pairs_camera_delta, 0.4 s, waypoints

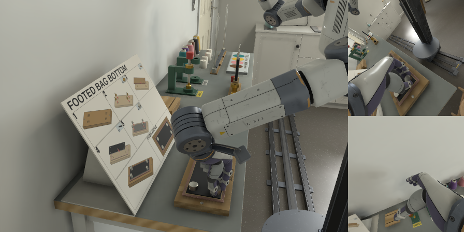R 117 -548 1282, -54 78 -32, -71 -22 67, 96, tips 15 -12 123, 21 106 124, 4 106 125, -13 107 122, -28 104 102. L 102 171 743, -2 90 43, -58 34 -74, 13, tips 17 -33 125, 24 -61 125, 5 -60 126, -10 -42 56, -22 -42 51. Base. Camera 515, 2 -90 -43

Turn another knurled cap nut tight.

R: position x=+0 y=+0 z=+0 rotation rx=+0.0 ry=-0.8 rz=-0.4 | L: position x=+1 y=-1 z=+0 rotation rx=-0.1 ry=+7.4 rz=+3.6 grip=-13 thumb thumb_x=-3 thumb_y=-22 thumb_z=-8 index index_x=-2 index_y=+9 index_z=-3 middle middle_x=+0 middle_y=+11 middle_z=-5 ring ring_x=+0 ring_y=-1 ring_z=-1 little little_x=+1 little_y=+2 little_z=+1 | base forward=+0 left=+1 turn_left=+0.0
